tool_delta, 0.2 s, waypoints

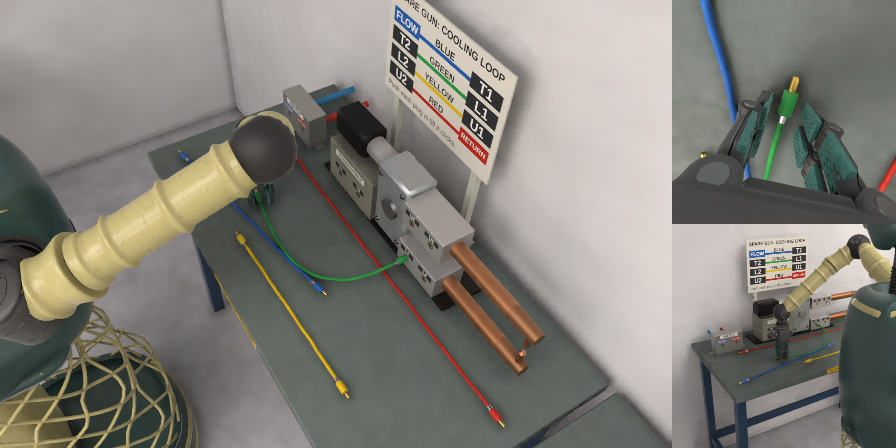R -197 1294 1148, 0 100 -1, 94 1 34, 36. Camera 1321, 1 78 63, 100 -1 0

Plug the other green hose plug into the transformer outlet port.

R500500506500500500500
